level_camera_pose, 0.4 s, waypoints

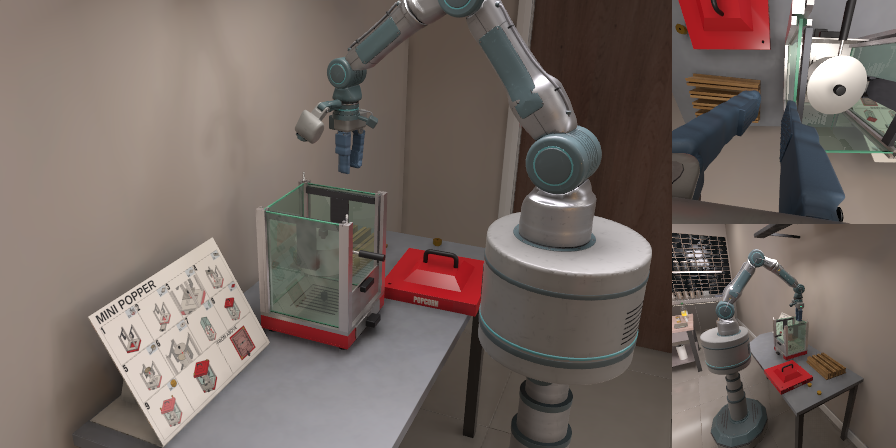R 24 573 1729, -1 100 -1, -64 -2 -77, 30. Base. Camera 959, 0 39 92, 100 0 0
R506643682499600499436498423030 B500500500

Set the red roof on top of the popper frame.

R518651689499600500405499468030
